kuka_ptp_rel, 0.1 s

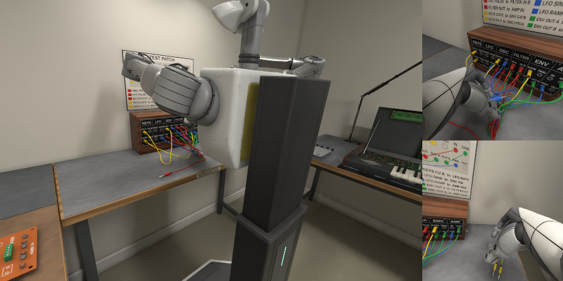R joints 136 110 -122 123 -98 65 -107, 495 -383 334, 13 23 -96, 88 -48 0, 5, tips 17 35 122, 18 67 124, 7 47 80, -11 44 72. L joints 100 19 -86 112 -120 93 -4, 479 -119 164, 27 -48 -84, -68 -71 18, 0, tips 18 -40 122, 19 -62 123, 7 -49 68, -12 -47 60. Torso joints 749. Base. Camera -346 495 451, 70 -64 -32, -65 -75 6

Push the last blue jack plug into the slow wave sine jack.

R: GRIP(5.6)
L: PTP_REL {A1 -0.86, A2 1.17, A3 0.34, A4 -0.26, A5 1.50, A6 1.74, A7 3.51}
L: GRIP(0.4)
